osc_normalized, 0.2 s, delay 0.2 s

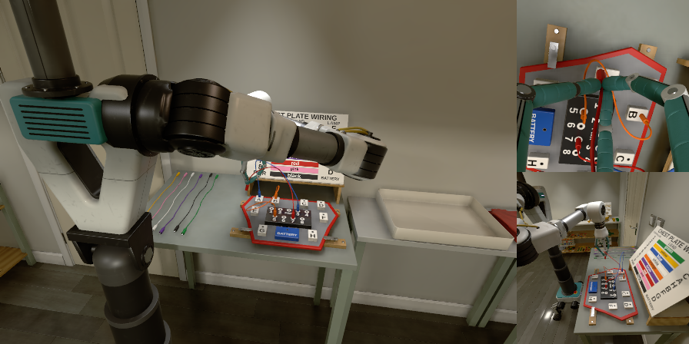R 483 -206 1042, 10 10 -99, 95 -31 7, 2, tips 0 -9 199, 7 2 200, -2 5 199. Base. Camera -415 -365 1549, 88 12 -46, 14 -99 2

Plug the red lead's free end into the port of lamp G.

[-0.080, -0.065, -0.199, -0.083, -0.013, -0.040, 1.00, 0.000, 0.000, 0.000, 0.000, 0.000, 0.000, 0.000, 0.000, 0.000, 0.000, 0.000, 0.000]
